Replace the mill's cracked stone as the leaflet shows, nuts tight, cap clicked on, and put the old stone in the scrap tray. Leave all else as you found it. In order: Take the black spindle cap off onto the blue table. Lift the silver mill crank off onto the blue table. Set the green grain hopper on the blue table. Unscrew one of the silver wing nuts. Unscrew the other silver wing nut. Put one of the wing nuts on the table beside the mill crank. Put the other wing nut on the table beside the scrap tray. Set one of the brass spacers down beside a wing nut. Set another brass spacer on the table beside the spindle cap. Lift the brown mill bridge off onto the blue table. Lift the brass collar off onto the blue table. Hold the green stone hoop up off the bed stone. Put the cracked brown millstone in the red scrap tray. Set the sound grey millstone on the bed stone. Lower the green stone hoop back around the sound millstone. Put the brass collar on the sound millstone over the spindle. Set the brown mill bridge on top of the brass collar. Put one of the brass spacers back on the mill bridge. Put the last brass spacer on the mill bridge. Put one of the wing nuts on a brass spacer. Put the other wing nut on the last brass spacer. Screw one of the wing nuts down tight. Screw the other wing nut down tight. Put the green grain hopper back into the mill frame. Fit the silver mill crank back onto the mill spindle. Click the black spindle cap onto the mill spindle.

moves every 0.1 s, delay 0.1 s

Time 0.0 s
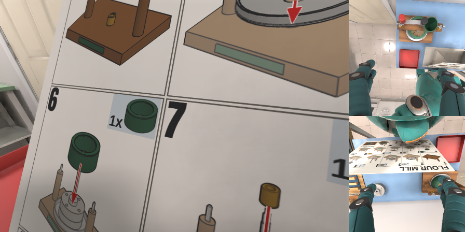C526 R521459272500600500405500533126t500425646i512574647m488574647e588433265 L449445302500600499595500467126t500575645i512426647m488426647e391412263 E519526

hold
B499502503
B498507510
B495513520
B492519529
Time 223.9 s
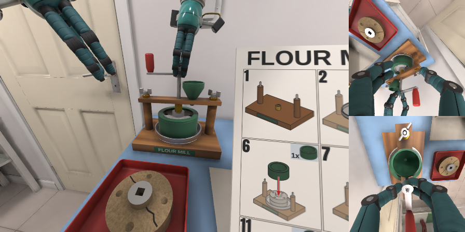C524 R505504338483599497486495401015t500482645i512511646m488516647e574435295 L463503313534591524441500581055t500536646i512464647m488464646e391444245 E486524

R501500500t500497500i500504500m500503500
R501498500t500492500i500512500m500508499
R500492500i500512501m500508500
R500486500t500496501i500509501m500506500
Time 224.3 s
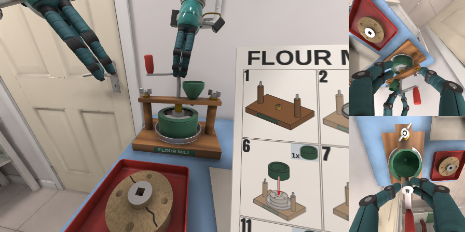C524 R506503338483599497486495401027t500476645i512519646m488522647e575434295 L463503313534591524441500581055t500536646i512464647m488464646e391444245 E486524

R502481500500500499500
R507479499
R518485498500500498500i500501500e511489492
R530493496t500496500i500505500m500504500
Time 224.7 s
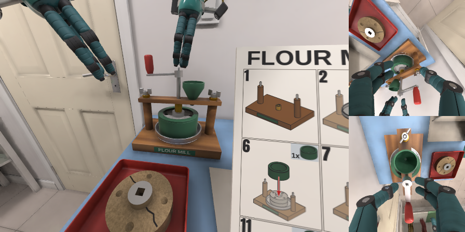C524 R508495337484599497486495401034t500474646i512525647m488526647e577431293 L463503313534591524441500581055t500536646i512464647m488464646e391444244 E486524

R542503495500500498500t500495500
R549511495500500497500
R550517495500501496500
R549520495500500496500
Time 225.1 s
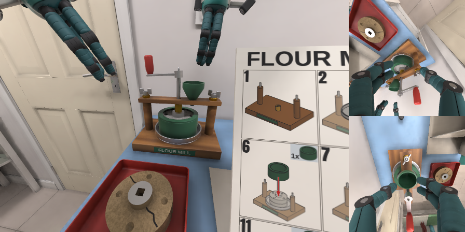C524 R526498336488599498486496401042t500469646i512529647m488529647e592431288 L463504313534591524441500581055t500536646i512464647m488464646e391444244 E486524

R547523496500500497500
R546526496500500497500
R545529495500500497500e526507487
R543533496500500497500
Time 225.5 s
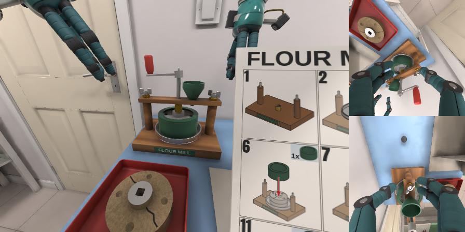C524 R546508334492600498485497401043t500469646i512530647m488530647e605435283 L463503313534591524441500581055t500536646i512464647m488464646e391444244 E486524

R539536497501500497500
R535541496501500496500
R530544497501500497500
R524546498500500497500
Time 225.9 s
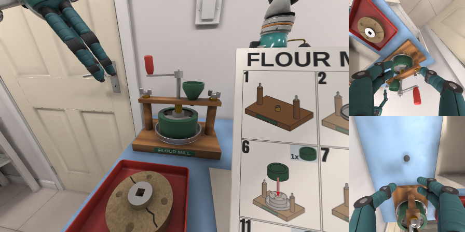C524 R563525332497600500485499401043t500469646i512530647m488530647e612441281 L463504313534591524441500581055t500536646i512464647m488464646e391445244 E486524

R517545498500500497500
R511540499
R506530500501501498500e495508507
R502520500
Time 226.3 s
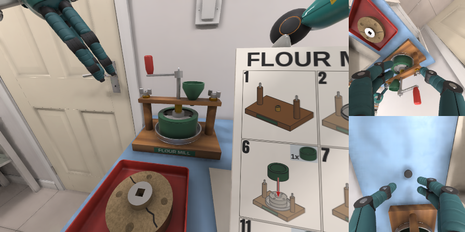C524 R570543332501600499485499401043t500469646i512530647m488530647e611447284 L463504313534591524441500581055t500536646i512464647m488464646e391445244 E486524

R500512500
R500508499
hold
R500501500
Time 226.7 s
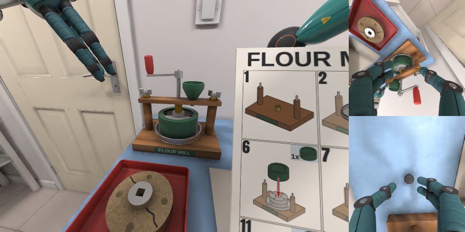C524 R570548332502600500484500401043t500469646i512530647m488530647e610448285 L463504313534591524441500581055t500536646i512464647m488464646e391444244 E486524

hold
hold
R501505498
R503511496
R503513497
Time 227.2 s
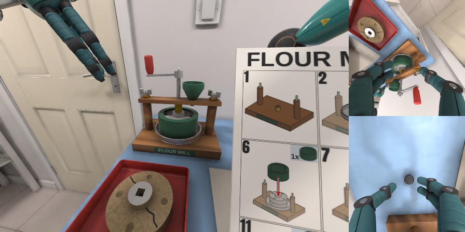C524 R570550331502600500484500401043t500469646i512530647m488530647e610449285 L463504313534591524441500581055t500536646i512464647m488464646e391445244 E486524

R501512499t500505500i500496500m500495500
R500509500i500495500
R500507500t500505500i500495500m500495500
Rt500505500i500495500m500495500
